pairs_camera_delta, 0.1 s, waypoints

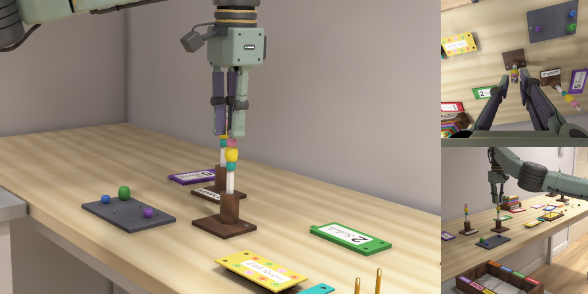R 18 -34 934, -3 97 22, -48 -21 85, 22. Camera 343, 3 -97 -23

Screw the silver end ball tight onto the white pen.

position x=+1 y=+0 z=+1 rotation rx=+0.0 ry=+0.0 rz=+0.1
